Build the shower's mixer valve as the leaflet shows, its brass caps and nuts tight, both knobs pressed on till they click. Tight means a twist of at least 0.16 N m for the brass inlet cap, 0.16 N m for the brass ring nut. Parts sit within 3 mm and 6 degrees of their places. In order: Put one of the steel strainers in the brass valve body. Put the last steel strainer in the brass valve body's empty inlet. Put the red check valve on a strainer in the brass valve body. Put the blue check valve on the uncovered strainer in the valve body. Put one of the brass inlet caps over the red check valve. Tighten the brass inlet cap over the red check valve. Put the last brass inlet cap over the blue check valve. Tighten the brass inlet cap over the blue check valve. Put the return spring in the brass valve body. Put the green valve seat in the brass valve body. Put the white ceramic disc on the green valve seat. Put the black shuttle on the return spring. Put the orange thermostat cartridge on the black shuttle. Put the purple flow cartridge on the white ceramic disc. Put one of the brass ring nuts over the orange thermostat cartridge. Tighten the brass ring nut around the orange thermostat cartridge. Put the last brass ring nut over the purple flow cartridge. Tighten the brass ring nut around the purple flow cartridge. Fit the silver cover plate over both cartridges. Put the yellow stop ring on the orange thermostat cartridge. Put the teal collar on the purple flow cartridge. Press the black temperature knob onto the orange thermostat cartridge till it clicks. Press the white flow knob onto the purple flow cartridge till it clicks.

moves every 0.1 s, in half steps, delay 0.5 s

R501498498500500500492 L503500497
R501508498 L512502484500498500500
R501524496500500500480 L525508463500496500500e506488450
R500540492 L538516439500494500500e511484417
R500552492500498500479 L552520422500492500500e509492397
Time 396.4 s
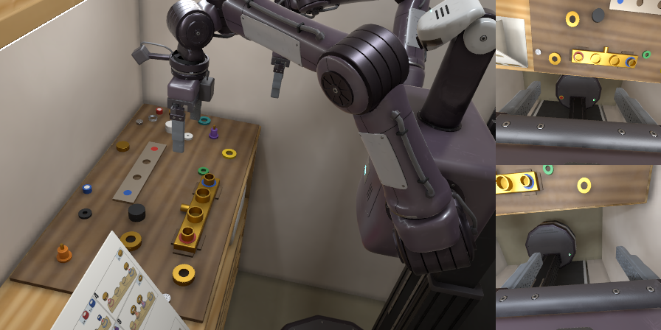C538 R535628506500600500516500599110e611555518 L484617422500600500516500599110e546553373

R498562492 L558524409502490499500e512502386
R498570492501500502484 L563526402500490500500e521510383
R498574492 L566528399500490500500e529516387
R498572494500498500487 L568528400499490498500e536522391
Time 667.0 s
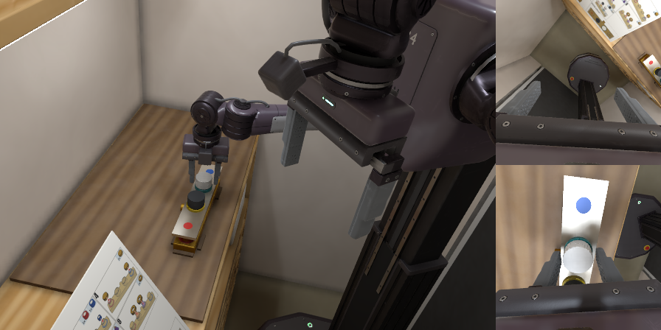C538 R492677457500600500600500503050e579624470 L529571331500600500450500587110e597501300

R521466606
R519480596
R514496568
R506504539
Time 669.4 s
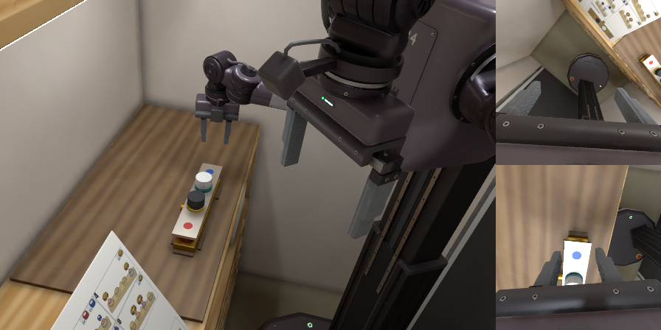C538 R497663485500600500600500503050e582623470 L529571331500600499450500587110e597501300

done
